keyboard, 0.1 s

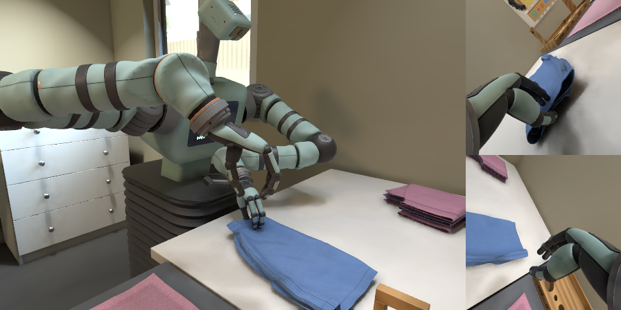R 32 164 447, 9 100 -2, 97 -9 -23, 24, tips 13 21 104, 18 58 105, 3 58 105. L 52 347 696, 17 94 -30, -45 34 83, 21, tips 13 -21 104, 18 -55 106, 4 -55 106. Base. Camera 366, 0 23 97, 100 -1 0

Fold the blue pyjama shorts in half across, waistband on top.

L> x9 thumb 0 -1 0 index 0 2 0 middle 0 2 0
